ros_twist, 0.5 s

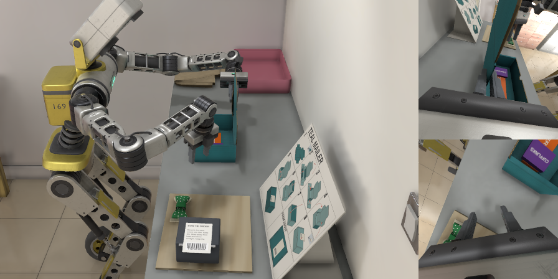R 412 -241 112, -9 17 -98, 78 63 4, 54. L 559 73 164, -8 -90 -42, -100 9 0, 9. Base. Camera 380 -1558 1001, 4 85 -53, 100 -5 0

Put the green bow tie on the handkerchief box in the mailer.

right_twist: {linear: {x: -0.096, y: -0.238, z: -0.004}, angular: {x: 0.09, y: 0.09, z: -1.15}}
right_gripper: {position: 0.054}
left_twist: {linear: {x: 0.000, y: 0.000, z: 0.000}, angular: {x: 0.00, y: 0.00, z: 0.00}}
left_gripper: {position: 0.009}
cmd_vel: {linear: {x: 0.000, y: 0.000}, angular: {z: 0.000}}
